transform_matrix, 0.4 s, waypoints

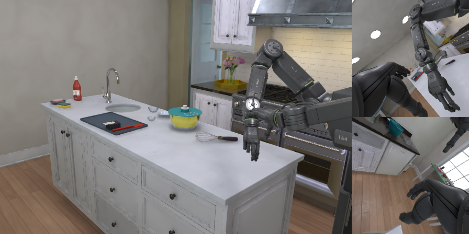R 407 -285 200, 0 0 -100, 71 70 0, 40, tips 13 13 105, 19 65 106, 6 66 105, -8 34 55, -18 32 50. L 476 -224 356, -18 -56 -81, 23 78 -58, 81, tips 13 11 103, 18 -89 104, 3 -90 105, -10 -89 102, -24 -88 86. Base. Camera 1393 405 711, -61 -74 -29, -77 63 2
right matrix: -0.703 0.711 0.001 0.407 0.711 0.703 0.000 -0.285 -0.001 0.001 -1.000 0.200; gripper: 0.040; thumb: 0.013 0.013 0.105; index: 0.019 0.065 0.106; middle: 0.006 0.066 0.105; ring: -0.008 0.034 0.055; little: -0.018 0.032 0.050
left matrix: -0.957 0.230 -0.177 0.476 0.291 0.778 -0.557 -0.224 0.009 -0.585 -0.811 0.356; gripper: 0.081; thumb: 0.013 0.011 0.103; index: 0.018 -0.089 0.104; middle: 0.003 -0.090 0.105; ring: -0.010 -0.089 0.102; little: -0.024 -0.088 0.086
base: 0.000 0.000 0.000

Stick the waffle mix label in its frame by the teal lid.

right matrix: -0.703 0.711 0.001 0.406 0.711 0.703 0.000 -0.285 -0.001 0.001 -1.000 0.200; little: -0.018 0.033 0.050
left matrix: -0.957 0.231 -0.177 0.476 0.291 0.777 -0.558 -0.223 0.009 -0.585 -0.811 0.357; index: 0.018 -0.089 0.105; middle: 0.004 -0.089 0.105; ring: -0.010 -0.090 0.102; little: -0.023 -0.087 0.086
base: 0.101 0.014 0.001
